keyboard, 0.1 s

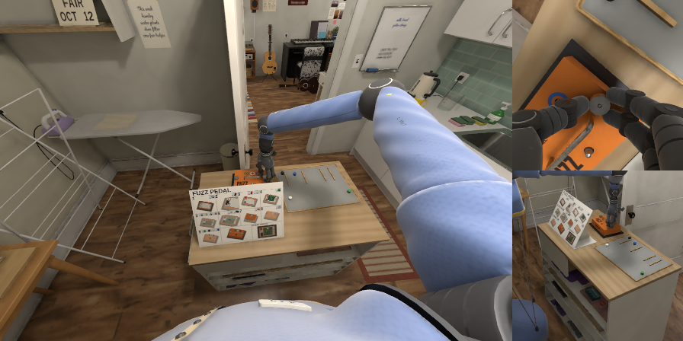R 50 789 695, 0 100 0, 62 0 -79, 18, tips 0 -22 175, 15 20 177, -15 18 177. Base. Camera 870, 0 73 68, 100 0 0

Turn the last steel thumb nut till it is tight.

> q9 x13 thumb 0 9 -3 index 0 -7 -2 middle 0 -7 -2
